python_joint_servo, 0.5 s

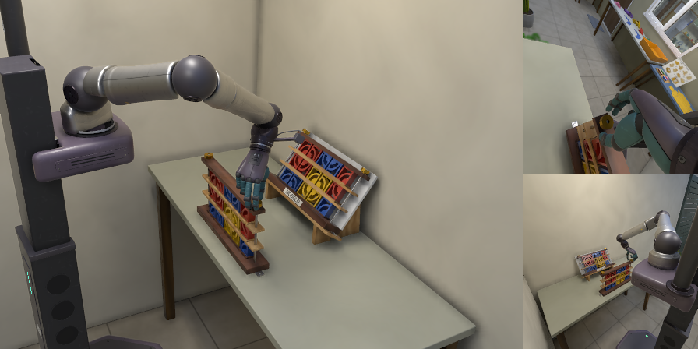R joints 64 75 60 93 96 -96 -13, 413 -273 229, 0 0 -100, -81 -59 0, 42, tips 15 18 125, 24 75 125, 6 75 125, -10 40 66, -21 39 60. Torso joints 889. Base. Camera -317 -1326 960, 51 73 -45, 83 -56 4
arm.servo_j([1.109, 1.315, 1.039, 1.620, 1.682, -1.667, -0.225])
arm.gripper.move(0.042)
arm.move_thumb(0.015, 0.018, 0.125)
arm.move_index(0.024, 0.075, 0.125)
arm.move_middle(0.006, 0.075, 0.125)
arm.move_ring(-0.010, 0.040, 0.066)
arm.move_little(-0.021, 0.039, 0.060)
torso.move(0.889)
base.move(0.000, 0.000, 0.000)

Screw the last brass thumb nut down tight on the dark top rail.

arm.servo_j([1.316, 1.145, 0.950, 2.070, 1.021, -1.145, -0.918])
arm.move_index(0.024, 0.076, 0.125)
arm.move_middle(0.006, 0.076, 0.125)
arm.move_little(-0.021, 0.039, 0.059)
